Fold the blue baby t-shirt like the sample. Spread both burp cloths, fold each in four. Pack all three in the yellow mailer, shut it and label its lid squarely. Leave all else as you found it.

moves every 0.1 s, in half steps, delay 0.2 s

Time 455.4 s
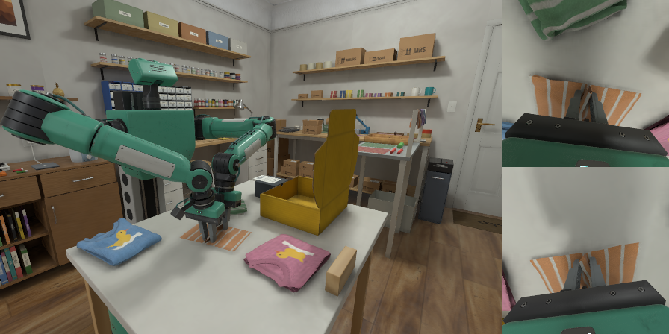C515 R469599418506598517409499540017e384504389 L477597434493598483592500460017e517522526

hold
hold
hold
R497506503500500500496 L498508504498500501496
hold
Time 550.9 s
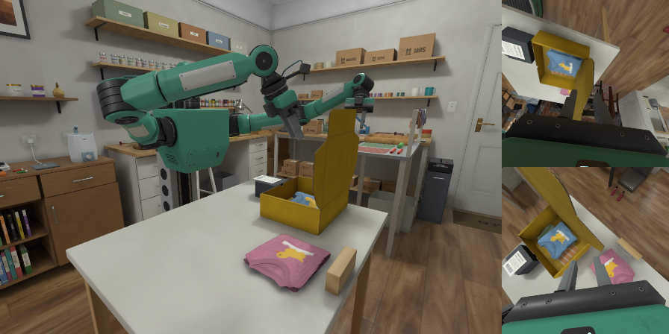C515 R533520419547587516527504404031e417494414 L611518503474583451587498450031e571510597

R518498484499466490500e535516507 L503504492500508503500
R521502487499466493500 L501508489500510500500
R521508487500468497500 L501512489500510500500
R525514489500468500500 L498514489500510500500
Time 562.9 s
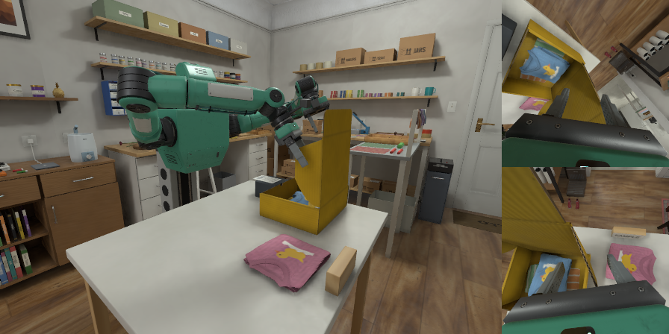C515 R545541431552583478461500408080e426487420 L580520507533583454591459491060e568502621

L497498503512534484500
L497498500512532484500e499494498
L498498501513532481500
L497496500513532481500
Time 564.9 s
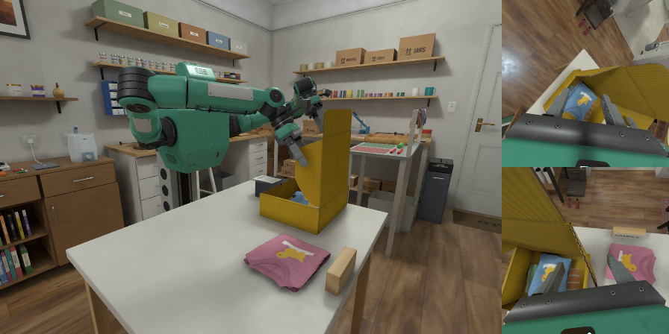C515 R545541431552583478461500408080e426487420 L580520508535581453484455412060e568501623

R498498501500500500497 L497498500510532478500
R498498501501498502500 L497498500510532478500
R496498501501496504496 L497498500510532478500
R493496501501496504500 L497498500510530478500
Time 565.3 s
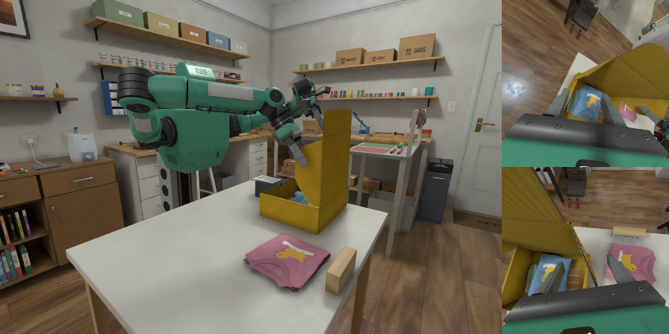C515 R545541431552583478461500408079e426487420 L580520508537578450457467416060e567501624

R493494501501498504497 L497498500510530478500
R493494501502498506500 L497498500510532478500
R493494501502496506500 L498498501510532478500
R493494501501496504500 L498498501510532478500e498500507
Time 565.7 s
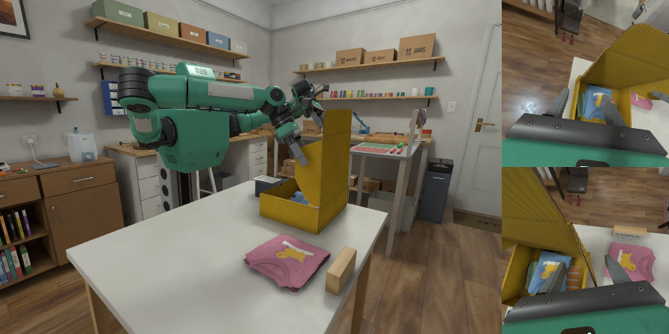C515 R544541432550584480464500407072e426487420 L580519508538576448435482426060e567502626

R491494502500496506495 L497500500509530479500
R491492502500498506500 L503508495505520488500
R491492502501498504500 L512522487503512495500
R491494502501496504500 L523538472502508499500
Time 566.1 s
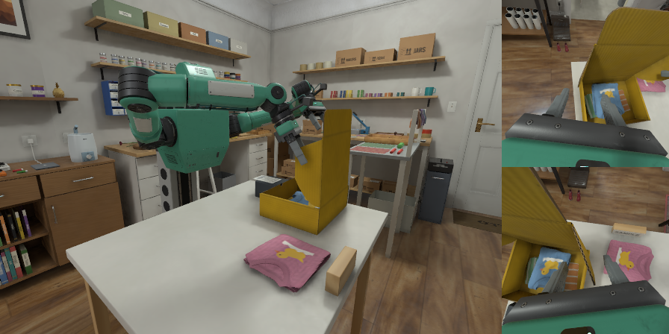C515 R543540432547587482466499406067e427487420 L580520508538574445418499443060e567503628

R490496501502496506495 L531552462500506500500
R490496501502498506500 L533558458500506500500
R493494501501498504500 L531556462499506498500
R493494504501496504500 L522544468499506498500e507516475
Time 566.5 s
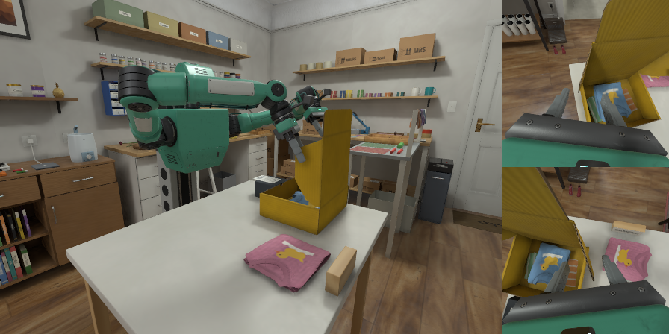C515 R542539432544588484469499405062e427487420 L585527502535574443414502449060e568506624

R493496504501498504488e507496505 L513530475500504500490
R495498504500506503500 L501512483500496500500
R498498507501516502490 L492502491497484500489
R499498511502520499500 L488498495497478500500
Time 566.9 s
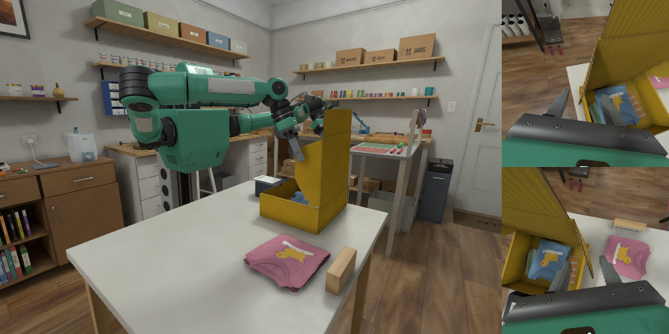C515 R541538432541590486470499405052e427486420 L590537496533574442412502452060e570510619

R502498511502522499490 L488498495500478500490
R502498511500522500500 L488496495500478500500
R504498510500520500495 L488496492500478500496
R505498512502522499500 L488498492500476500500
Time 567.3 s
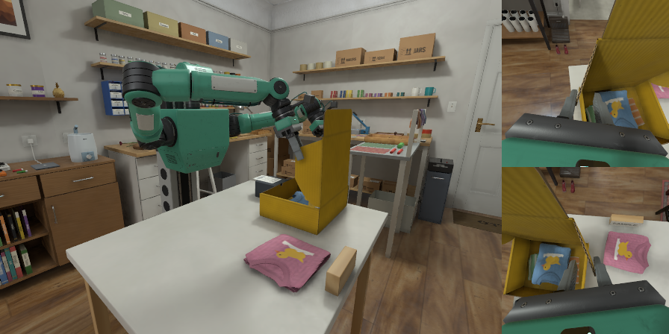C515 R541538434539590481458499409030e429484422 L589538493540574446419501441030e570509616

R506498510502524499496 L488498489500476500495
R508498512502524499500 L488498489500476500500
R509498513499524498496 L488498489498476501496
R508498512499526498500 L488498489498474501500
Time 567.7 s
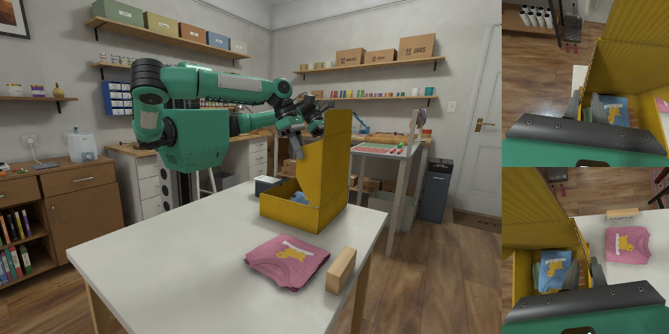C515 R542538436535590476444500417022e433481425 L587538492549574453430500428021e571507609

R506498510502524499495 L489498491500474500495
R505498509502524499500 L491498489500476500500
R502498506502524499500 L492498494500478500500e496488461
R500498506 L495498497500484500500e496490474
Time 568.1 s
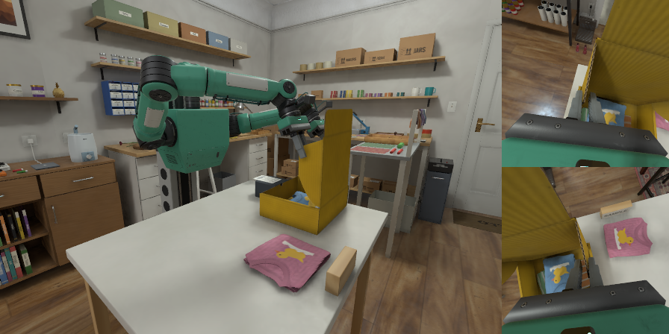C515 R545538439531590470430501429013e438479429 L585538489556574462445499417013e570505601

R498498504500504500500e509496508
hold
hold
hold
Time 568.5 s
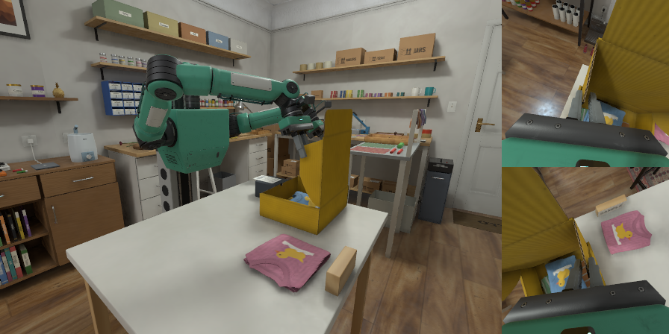C515 R545539439528590468422501437013e441478432 L585538488560574469455499411013e570502597

hold
L498498501500502500497
L500498503500504500500
L500498503500506500500
L500498503499506498490
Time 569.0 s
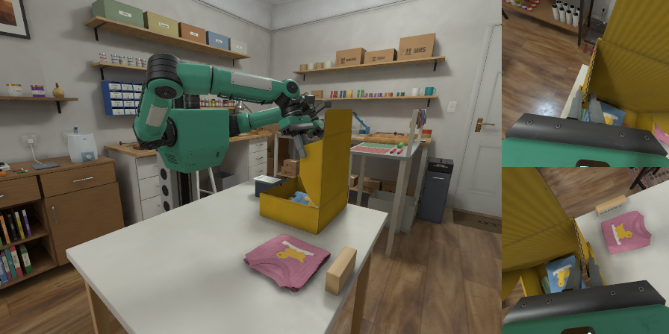C515 R545538440528590467422501437013e441477432 L585538488559574469454499411009e570502597

hold
L498498501500504500500
hold
hold
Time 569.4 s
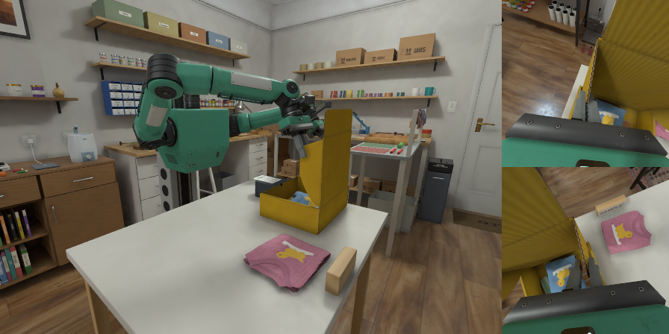C515 R545539440528590467422501437013e441478432 L585538489559574466451499413002e570503599

hold
R494500502496500495500 L493500504496500495500
R490502506492500491500 L488504508492500491500
R485504510491500489500 L485506510492500488500
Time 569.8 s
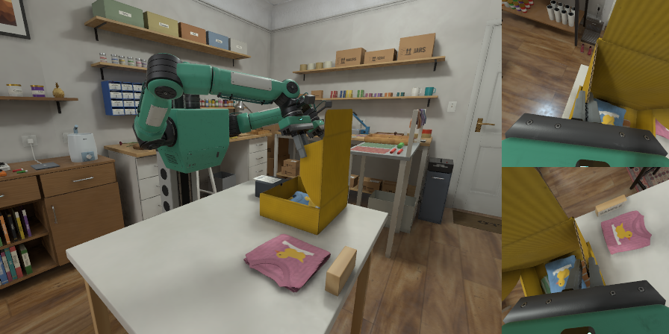C515 R545539440528590467422501437013e441478432 L585538489558574466450499414002e570503599

R482506513491500489500 L484506512492500488500
R482508513492500488500 L482508513494500490500
R482510513492500488500 L482508513492502491500
R482512513492500488500 L479510513491502489500
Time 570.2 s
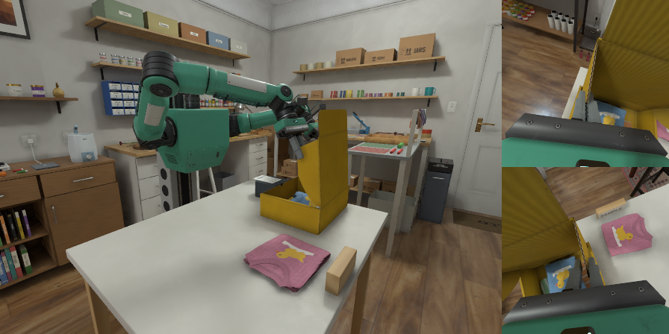C515 R543540441534586462423503437013e438476431 L583539491563567462450498413002e570505602

R481512514490500488500 L479512513490500488500
R479514516490500488500 L478516514490500485500
R479516516490500488500 L481516514491500487500
R482514513488500486500 L482516513491500487500
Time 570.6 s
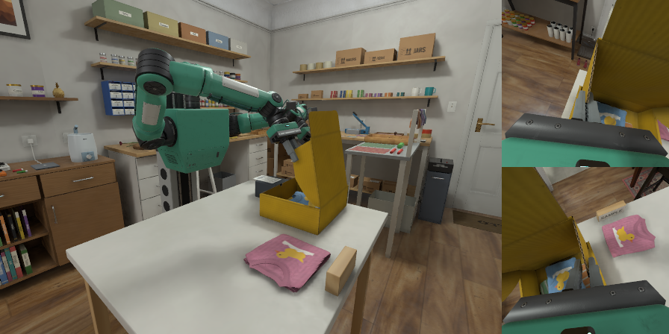C515 R540542444540581458423505437013e435475430 L580542493568560458449497414002e571507605

R487510509491500487500 L485512510491500489500
R491504505495502491500e503498503
L496502501499500498500
hold
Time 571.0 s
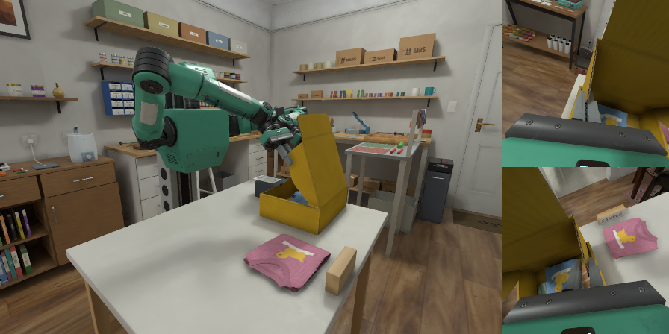C515 R536546447549572451424508436013e433474430 L576545496574548453449495414002e571511607

hold
R494506502495500494500 L493506504496500495500
R490512506491500489500 L488512508492500488500
R486516512488498486500 L484516509491502487500
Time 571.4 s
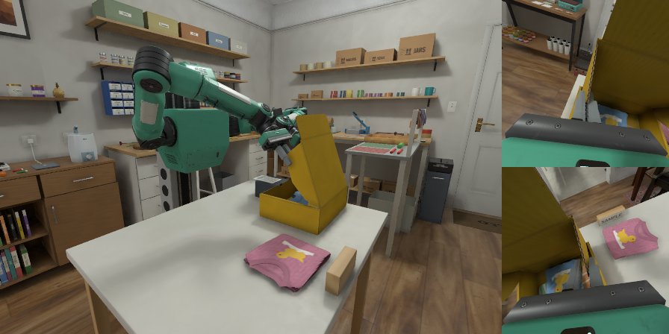C515 R536546447549571450423509436013e433474430 L576545496575547453449495414002e572511607

R485516513488498486500 L484518512490502488500
R482520513490500485500 L484520512490500488500
R484520512490500485500 L484520512490500488500
R485520510490500488500e517510504 L485520510491500487500e500518494
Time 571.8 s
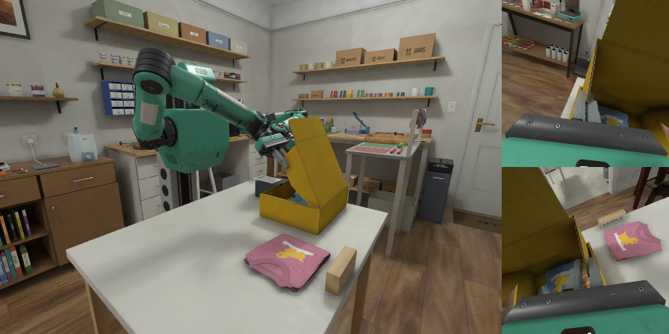C515 R533549449556563445425510435013e434475430 L574549498578536449448493415002e572516608

R487518509490500488500e518510506 L485520510492502488500
R487518509490500488500e521514503 L487520509494502490500
R487520509490498488500 L488520508492502488500
R490518506488498489500 L488520508492500488500
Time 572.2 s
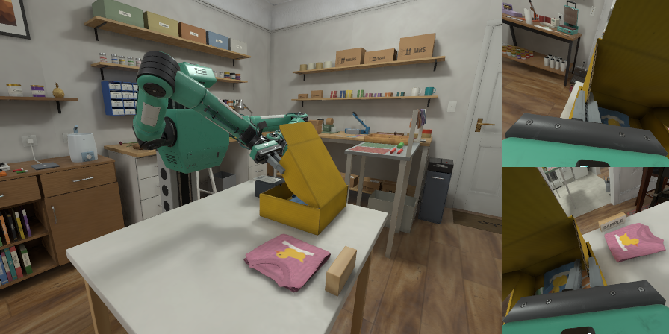C515 R531553451561554442426513434013e437477430 L571552500581525447447492415002e572520607

R490518506488498489500 L491520508494500490500
R490516506489498491500 L491518508495502491500
R488516505491498492500 L491518508495504491500
R490516504491498492500 L492518507498504491500
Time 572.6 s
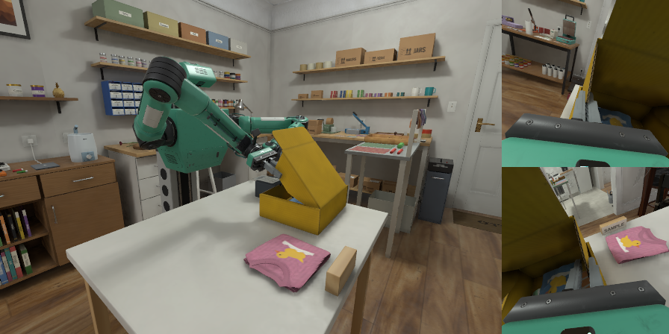C515 R529558452566542438428514432013e441481430 L569557502583513445446492416002e572525606

R491516502491496492500 L494516508498504491500
R493514501490496495500e515512505 L495514507499504493500
R494510502492498494500e515508505 L494512505499504493500
L495506504499502496500
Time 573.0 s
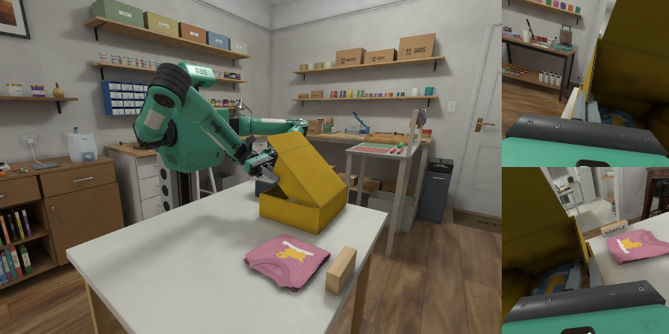C515 R527561453569534437430513430013e444485430 L568561503582504443443493418002e572529607

R496500501499500498500 L496502501
R497498500
R497498500
hold
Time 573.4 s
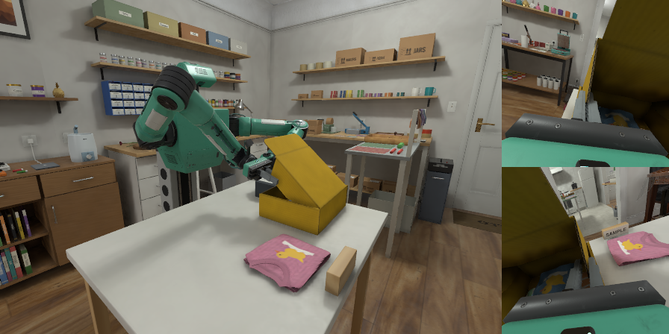C515 R526563453571530436431512429013e446486431 L568562504581499442442495419002e572530607

R497498500499500498508
hold
R496498498500500500514
R495498497
R495498497500500500508
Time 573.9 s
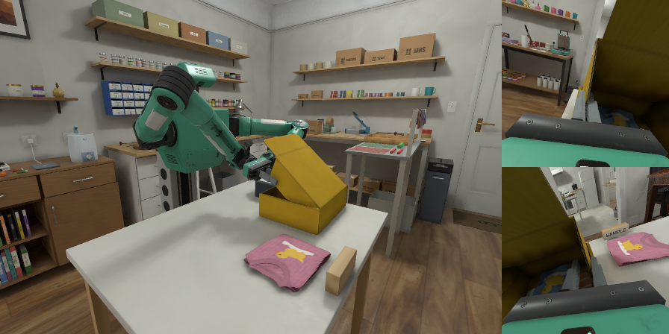C515 R526563453571529436431512429028e446486431 L568562504581499442442495419002e572530607

R496498495
R495498497500500500503
R489496502499496508500
R479494510499490520503
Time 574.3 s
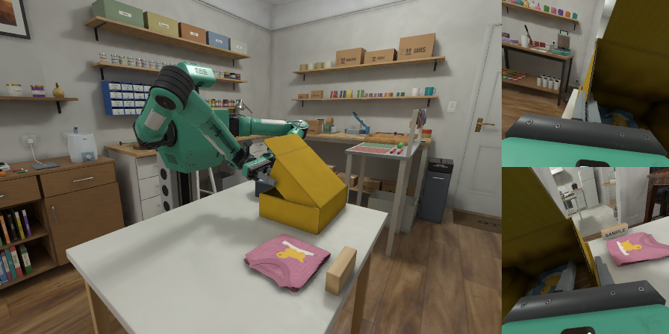C515 R525563452571530436431512429039e445486430 L568562504581499442442495419002e572530607

R466490522498488525500e471458504
R454486529500486527503e468452509
R451484532500486527500e464450510
R452482531500486527503
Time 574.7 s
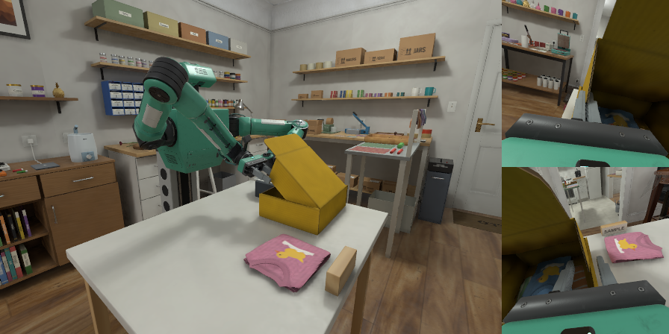C515 R522562455571537440434503425042e441480431 L568562504581499442442495419002e572530607

R459480525505492527500
R465478520515500524503
R468476515522504523500e446464502
R465474512524504524503
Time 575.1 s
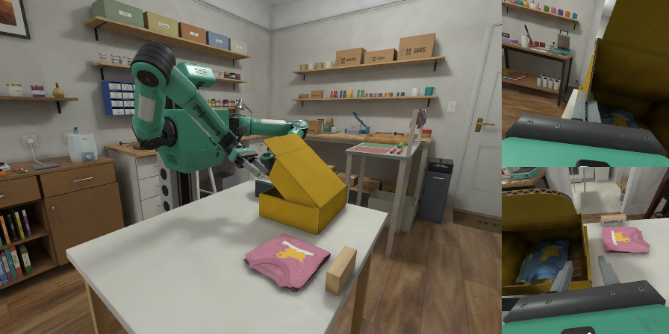C515 R511558461566554448442492419051e433470433 L568562504581499442442495419002e572530607

R465472509524504524500
R467470510524504524503
R470468508524504524500e448482498
R474466507524504522503e453486498
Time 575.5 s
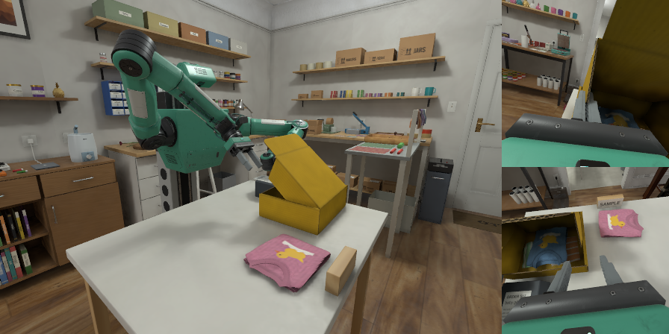C515 R504552464554572457441495419057e421463433 L568562504581499442442495419002e572530607

R480466504524506522500
R486464502524504524505
R494458502518498524500
R500452506513488521505
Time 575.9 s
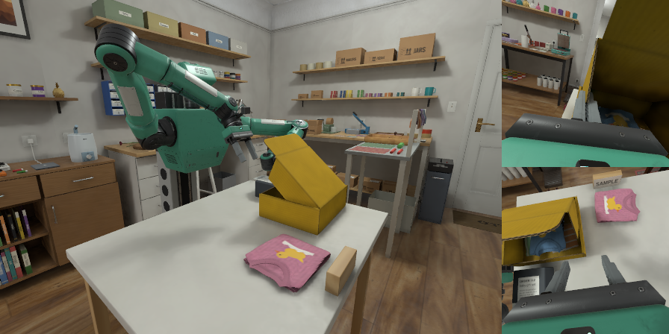C515 R500545465539586469439499421065e410460432 L568562504581499442442495419002e572530607

R504444510511484519500
R508438512510482521505e507498505
R513434515510482521500e518492511
R517432520510482521506
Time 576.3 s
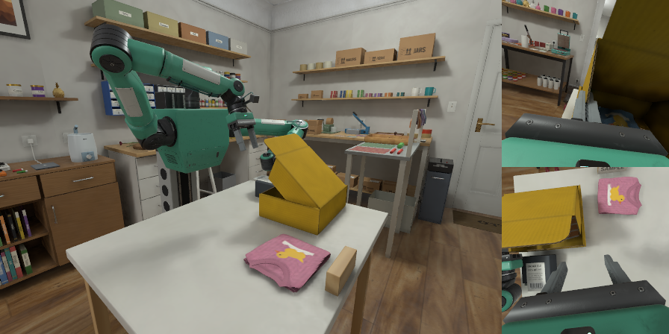C515 R500535466527594481446498416075e407461431 L568562504581499442442495419002e572530607

R517436520510482521500
R517444520509482519505
R517456520509482519500
R518470521509480519500
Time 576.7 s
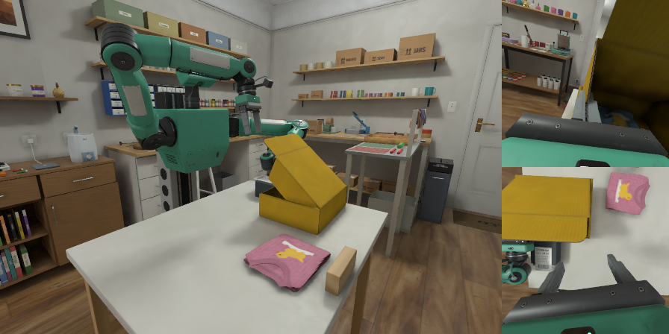C515 R504522469516598489457497410081e412459433 L568562504581499442442495419002e572530607

R520484517507476515500
R523496514504470507500
R526500515500464503500
R530502513498464501500
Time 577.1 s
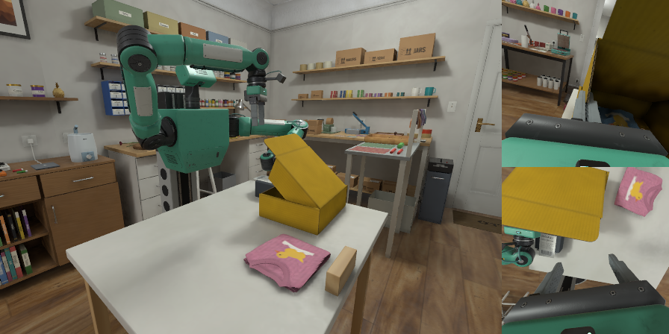C515 R509516473504600498474499403086e421460436 L568562504581499442442495419002e572530607

R537504513500464500500e542512509
R539506511500462500500
R542506511498462501500
R545506509498464501500
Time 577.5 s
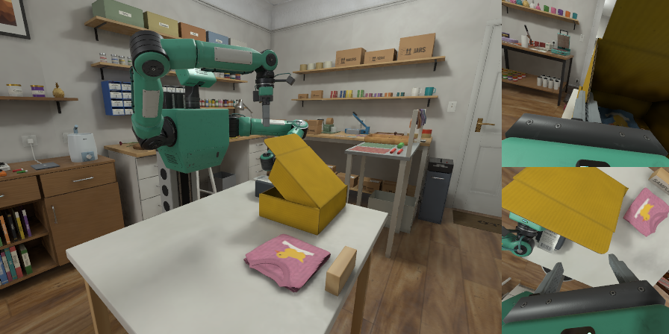C515 R516516476503600498501498400086e429462437 L568562504581499442442495419002e572530607

R548506509501464502500
R546506508501462502500
R545508506500462500500
R545506506500464500500
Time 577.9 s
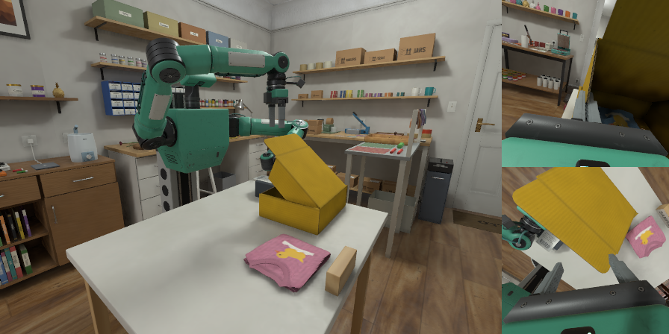C515 R525518478502600499525498403086e439466439 L568562504581499442442495419002e572530607

R542506506498464501500
R539506506498464501500
R535506504500464500500
R531504502501464502500
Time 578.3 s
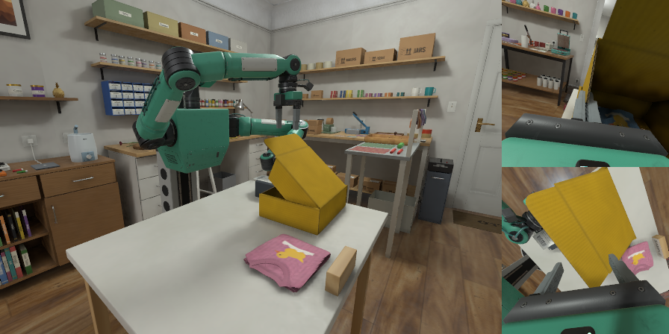C515 R536520479501600500553499415086e449471443 L568562504581499442442495419002e572530607

R525502502500462500500
R520502501498464501500e524512516
R510502502498474501500e516506512
hold
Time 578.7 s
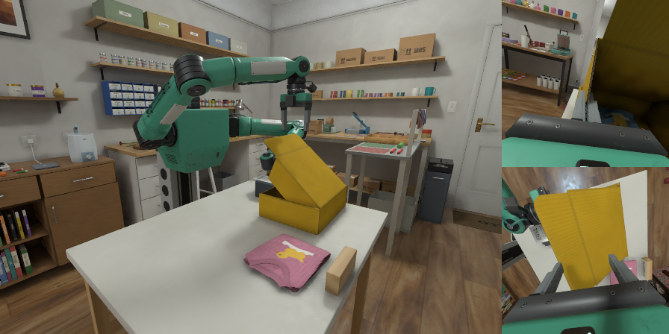C515 R543521480500600500574500433086e456475446 L568562504581499442442495419002e572530607

R497498500
hold
hold
R497504500
R497514500
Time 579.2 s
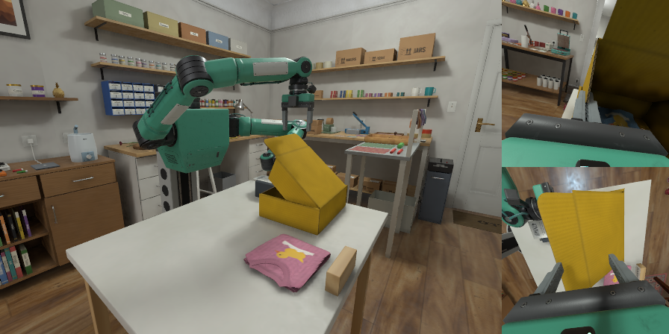C515 R544521480500600500579500439086e458476447 L568562504581499442442495419002e572530607

R497524500
R497528500
R497530500
R496530498
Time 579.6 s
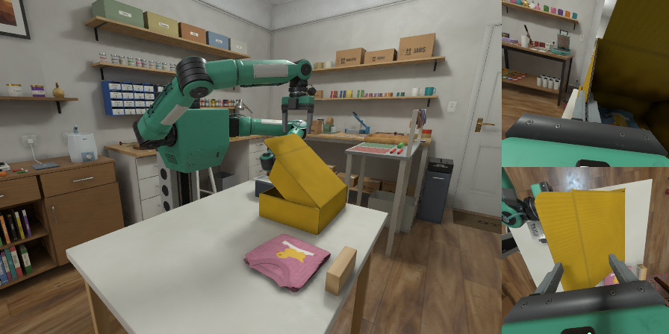C515 R544523480500600500579500439086e458477447 L568562504581499442442495419002e572530607

R494526500
R493522504
R490520506
R488522508
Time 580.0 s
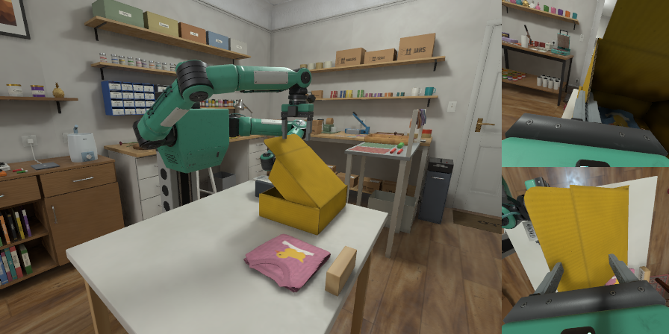C515 R544530480500600500579500439086e458479445 L568562504581499442442495419002e572530607

R487522506
R488524505
R491526505 L499496498
R493528504
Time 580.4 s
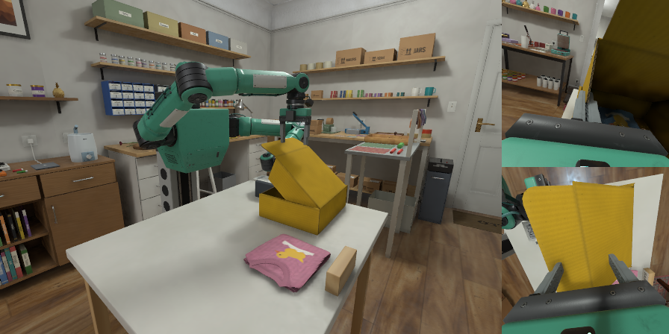C515 R542534481499600500579500439086e458481443 L568563504581499442442495419002e572531607

R494526502
R496524501
R499524498
R500524497
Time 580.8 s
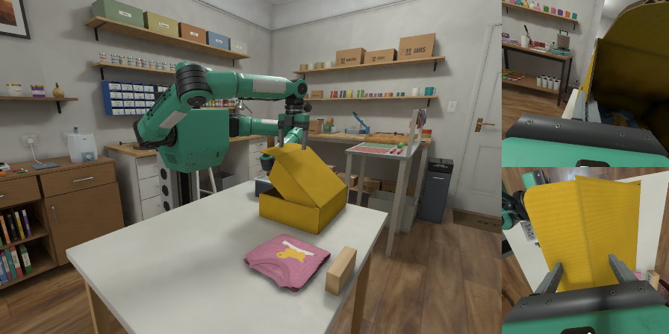C515 R541539482499600500579501439086e458483442 L568563504581499441442495419002e572531607

R500524494
R502524493
R505522490
R508520491499500498497
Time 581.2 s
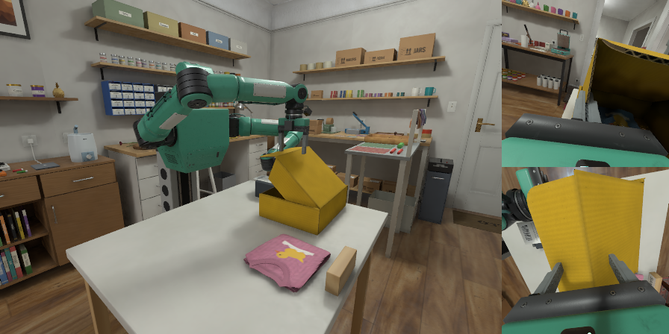C515 R542543482499600500579501439087e458485441 L568562504581500441442495419002e572530607

R509518489
R509516489
R508512491
R508510493
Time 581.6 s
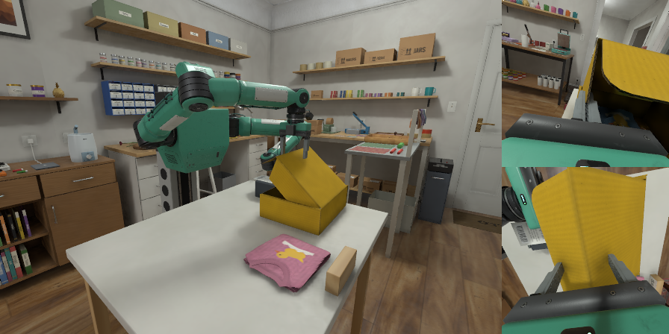C515 R543547481499600501579501439084e459487441 L568562504581500442442495419002e572530607

R506506495
hold
hold
hold
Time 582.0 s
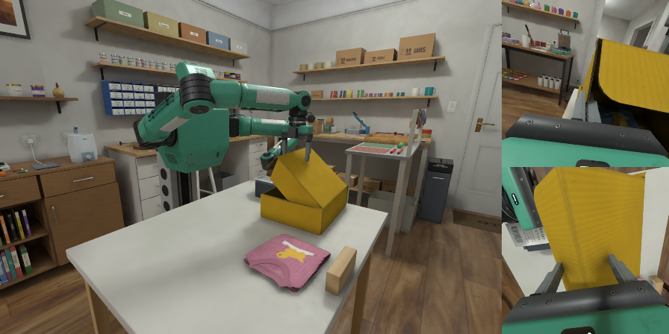C515 R544549479499600500579501439084e460488441 L568562504582500442442495418002e572530607

R502500499500498497496
R503502497500498497494
R505502493499498498500
R505504493499498498494
R508506493
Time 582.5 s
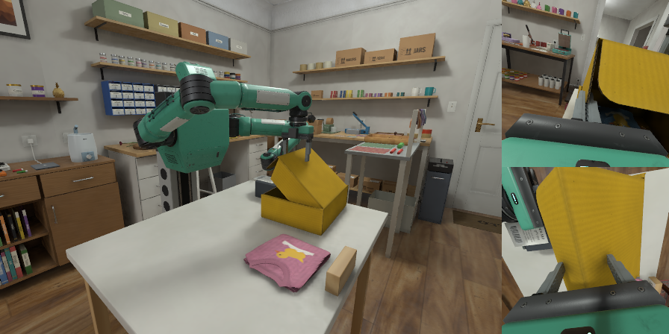C515 R545549479499600501580501440080e460489441 L568562504582500443443496418002e572530607

R506508495499500498496
R508506493
R506508495
Re504502505
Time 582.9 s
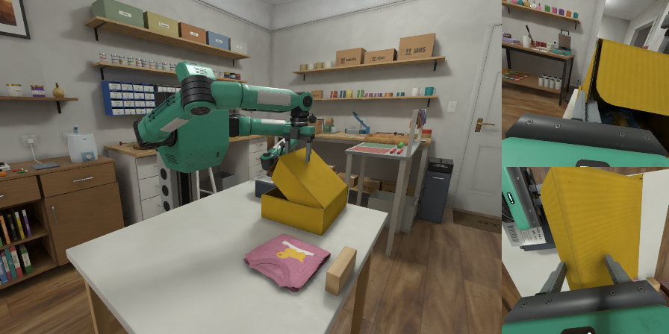C515 R546550478499600500581501441072e461489442 L568562504582500443443496418002e572530607

hold
R499500498
hold
L494498500498504501510
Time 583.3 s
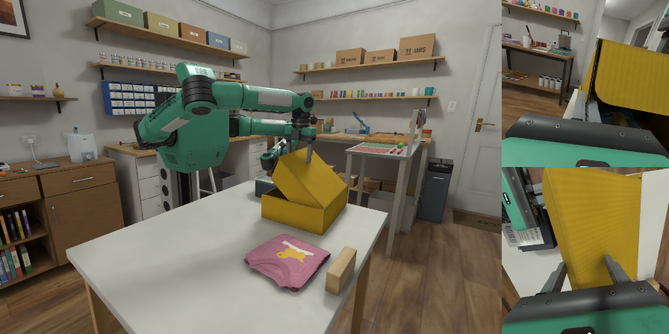C515 R547551478499600500581501441071e462489442 L568562504582500443443496418002e572530607

L496498501498502501507
L497500503498502501505
L498500501
L500500503498500501509
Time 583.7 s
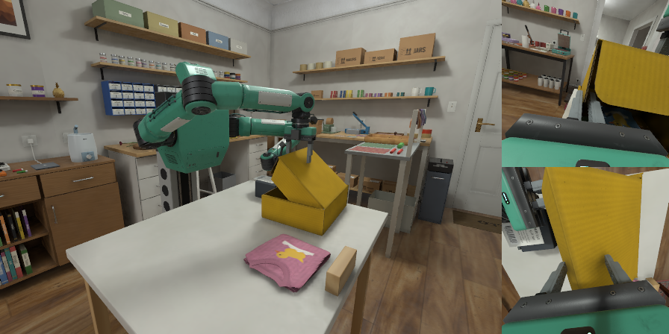C515 R547551478499600500581501441072e462489442 L568562504582500442442495419009e572530607

L500498503500500500500
L498498504
L492498507503502503500
L483498514505502506500
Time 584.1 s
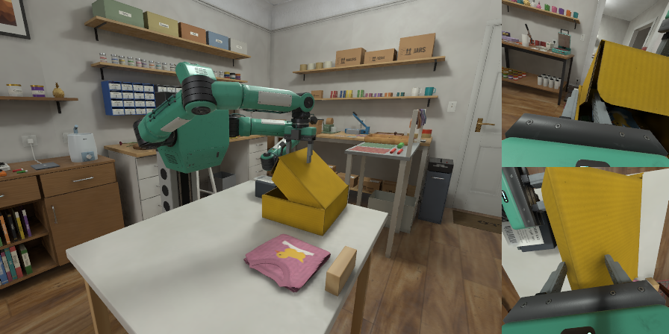C515 R547551478499600500581500441072e461489442 L568562505581500442442495419026e572530608

L473498524505504506500
L462498530505504506500e497496515
L458498534505502506500e500494516
L459498533505502506500e499498514
